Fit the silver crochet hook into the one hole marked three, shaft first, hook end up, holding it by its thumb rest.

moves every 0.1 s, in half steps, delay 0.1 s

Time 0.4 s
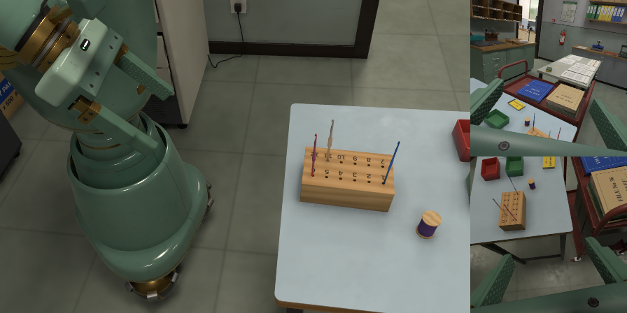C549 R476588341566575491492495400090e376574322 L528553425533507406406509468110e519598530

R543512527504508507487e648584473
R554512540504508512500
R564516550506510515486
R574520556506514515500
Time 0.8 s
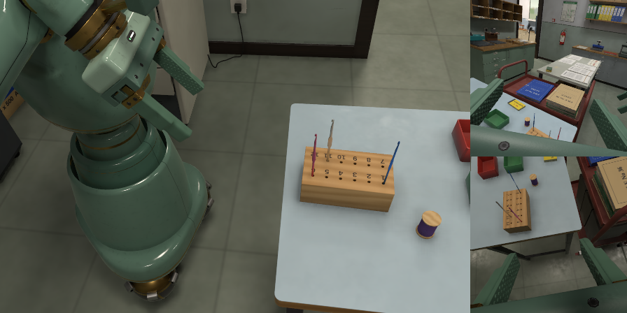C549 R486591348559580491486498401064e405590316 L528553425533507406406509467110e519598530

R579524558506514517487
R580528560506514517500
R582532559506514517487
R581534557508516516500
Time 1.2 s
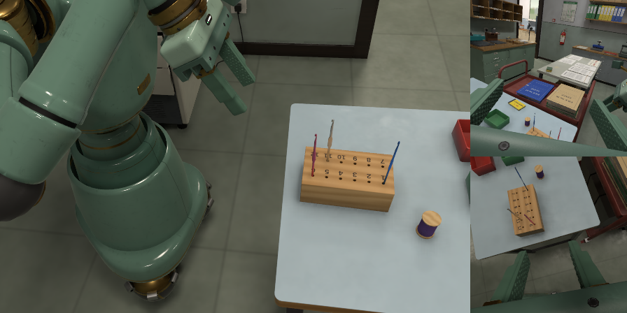C549 R503597361547587489477500403038e432587321 L528553425533507406406509467110e519598530

R578538556508516516489
R577544553506516517500
R575548549506516517500e578516561
R566552540506514515500
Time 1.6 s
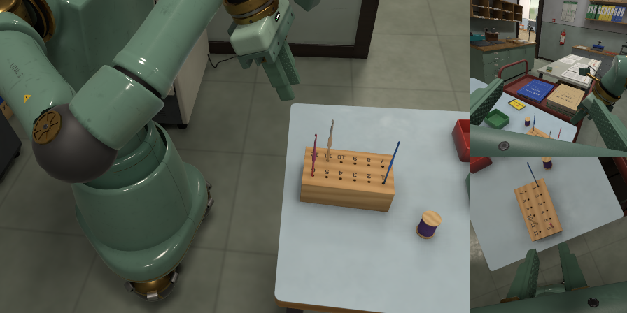C549 R521607373532594488464501407026e456586336 L528553425533507406406509467110e519598530

R552554527505512511500
R534550514505510509500
R518540504503506505500
R507524501
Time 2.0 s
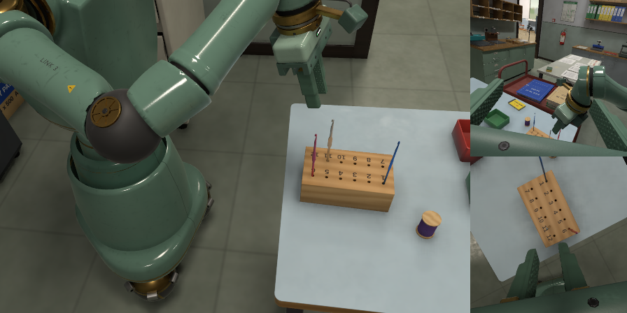C549 R529616377524596488458499409026e463590343 L528553425533507406406509467110e519598530

hold
hold
hold
hold
hold
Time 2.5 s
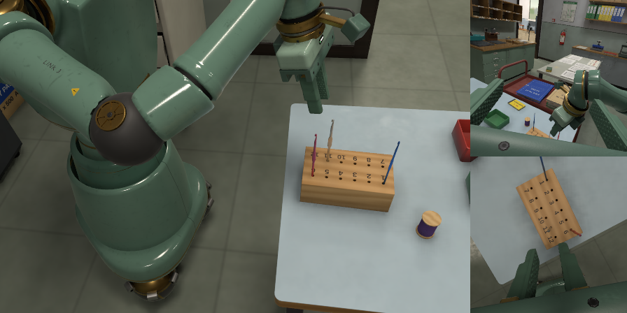C549 R530618377524596489457500410026e463592343 L528553425533507406406509468110e519598530

hold
R497498499
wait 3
R504522495501500502500
R510546493
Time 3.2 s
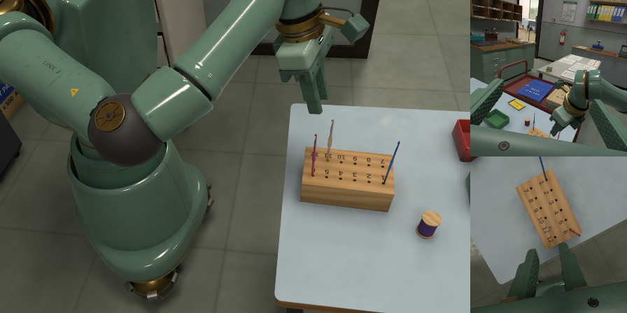C549 R530618377524596489457500410026e463593343 L528553425533507406406509468110e519598530

R515566490
R516570492502502499500
R514562493
R511548495
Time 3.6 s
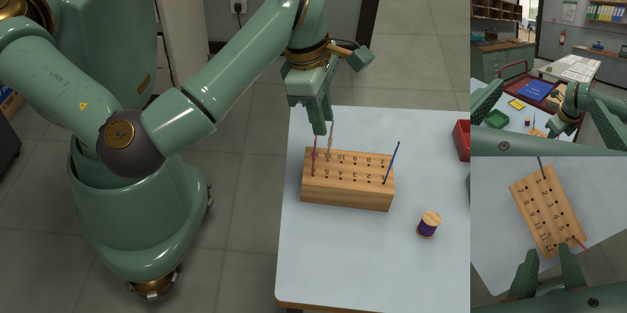C549 R532633375522597489456500410026e462603345 L528553425533507406406509468110e519598530

R507532496
R504520498500500500500
R502510499
hold
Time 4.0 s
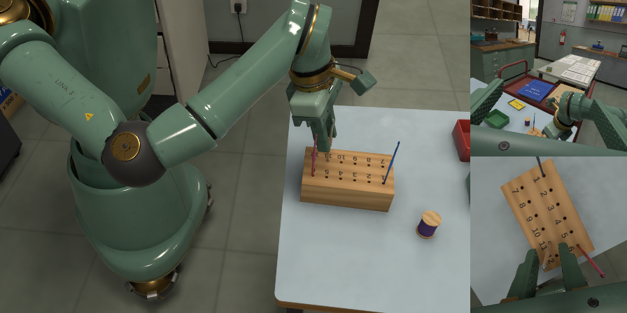C549 R534639374522597489457500410026e462607346 L528553425533507406406509468110e519598530

hold
R498498501500500500474
hold
hold
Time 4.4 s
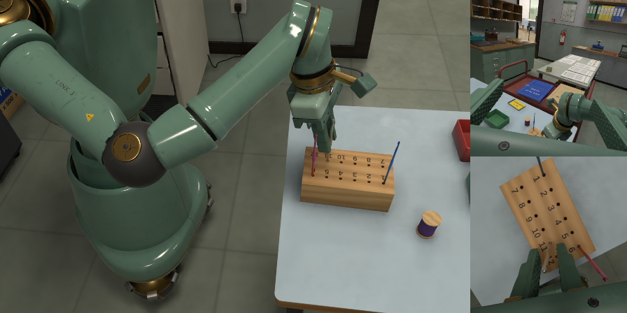C549 R534639374522597490457500410006e462607347 L528553425533507406406509468110e519598530

hold
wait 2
R500488500500500500506
R498474501e504492500
R498458501
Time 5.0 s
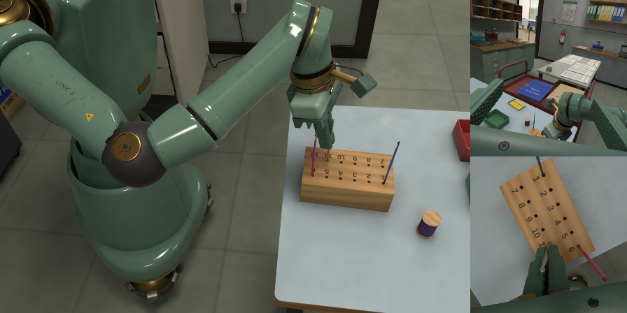C549 R534638374522597489456500410003e462606347 L528553425533507406406509468110e519598530

R498450501
R498444501
R499446498
R508454489
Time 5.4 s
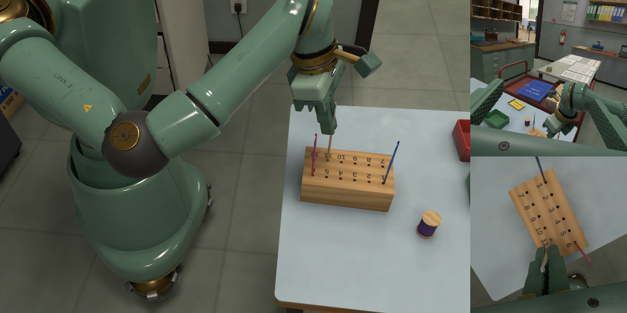C549 R534629374522597489457500410003e464601346 L528553425533507406406509468110e519598530

R519464475
R530480462
R538494456
R535510459
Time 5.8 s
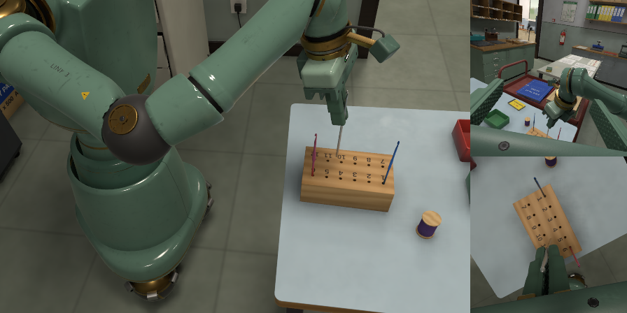C549 R538621370522597490457500410003e466595347 L528553425533507406406509468110e519598530

R528518467
R517520480498498496500
R506518490
R499512498
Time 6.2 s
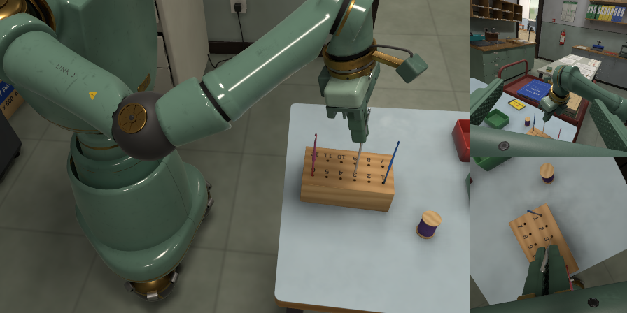C549 R544625363522597490457500410003e467597350 L528553425533507406406509468110e519598530

hold
hold
hold
R498504501
R498508501
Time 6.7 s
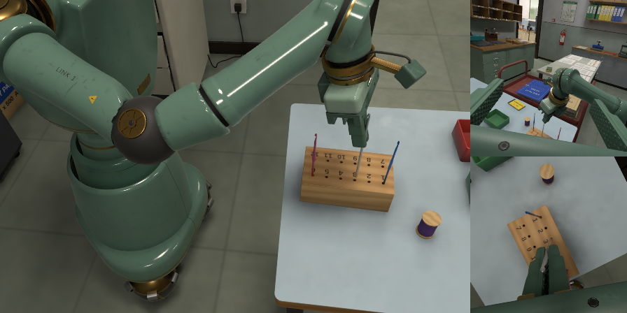C549 R544626363523597489457500410003e467599349 L528553425533507406406509468110e519598530

R498510501
R498508501
R498510501
R498512501
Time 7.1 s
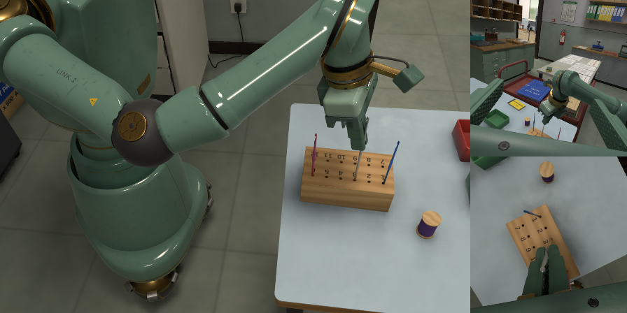C549 R544628363523597490457500410003e467600349 L528553425533507406406509468110e519598530

R500520500
R500526500
R500532500
R498530501
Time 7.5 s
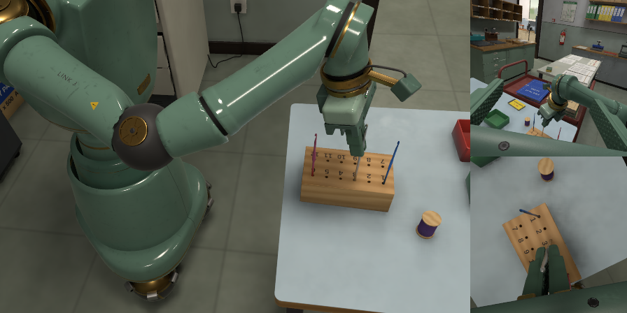C549 R544633363523597489457500410003e466602349 L528553425533507406406509468110e519598530

R498526501
R498522501
R500516500
R500514500
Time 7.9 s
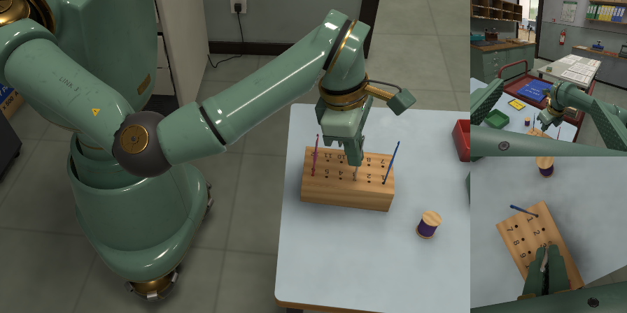C549 R544639363523597489457500410003e465606350 L528553425533507406406509468110e519598530

hold
hold
hold
R498506501503500501522
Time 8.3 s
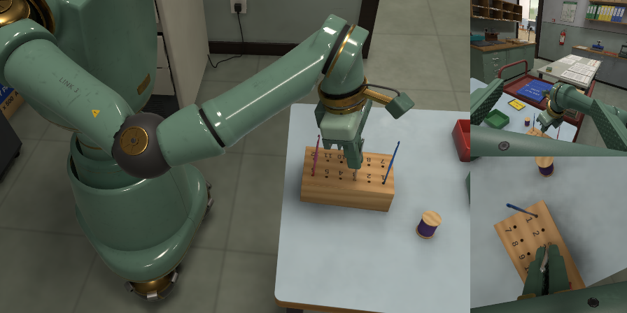C549 R544640363523597489457500410003e465606350 L528553425533507406406509468110e519598530

hold
hold
hold
R498494501
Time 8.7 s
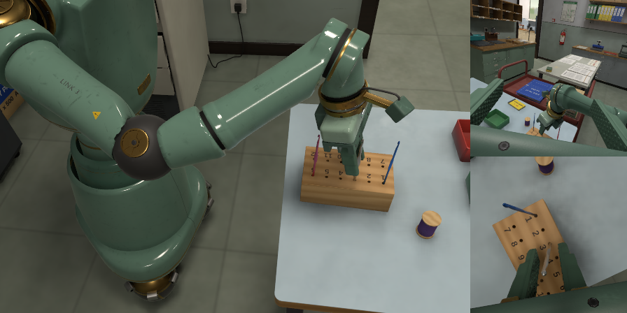C549 R544641363523597490457501410025e465607350 L528553425533507406406509468110e519598530

R496480500
R490464503
R485444506498500501500
R484428508
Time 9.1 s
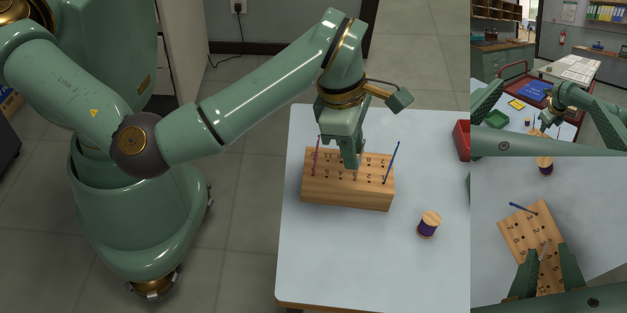C549 R543636363523597490457501410025e465605349 L528553425533507406406509468110e519598530

R482412509
R481408507
R483412506
R485424506
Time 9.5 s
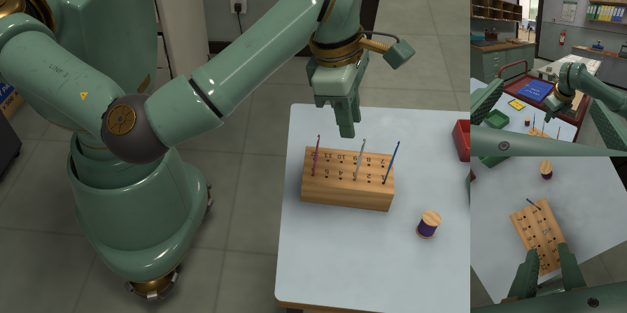C549 R539615365523597490457500410025e466591346 L528553425533507406406509468110e519598530

R489442505
R493460504
R496480502e502490504
R498492501e502500504
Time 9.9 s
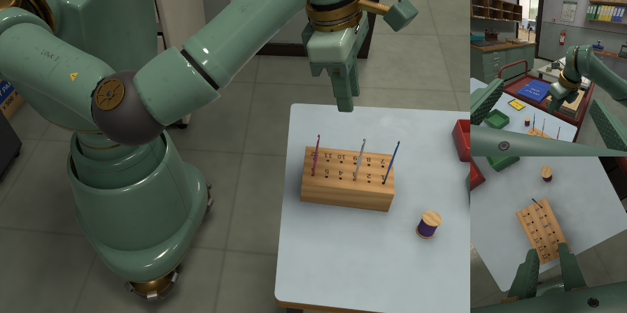C549 R538607365523597490457500410025e466585346 L528553425533507406406509468110e519598530

hold
hold
hold
hold
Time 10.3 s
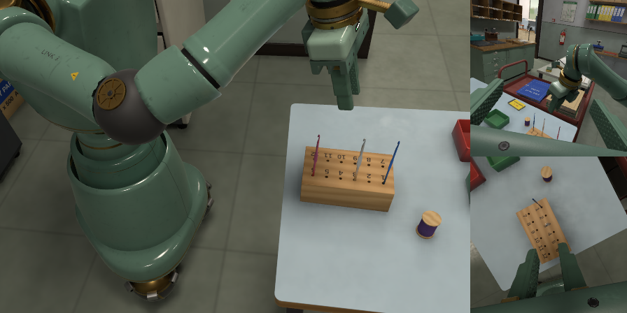C549 R538606365522597490457501410025e466585346 L528553425533507406406509468110e519598530

hold
hold
hold
hold
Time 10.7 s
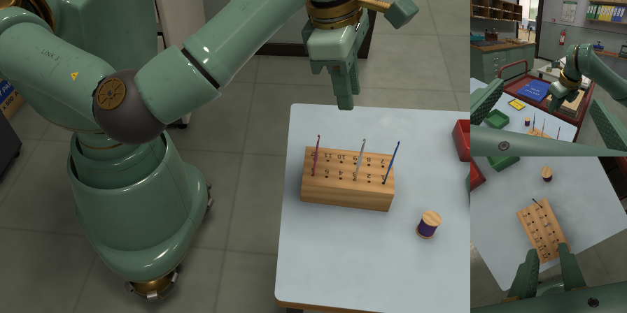C549 R538606366522597490457501410025e466585346 L528553425533507406406509468110e519598530

done
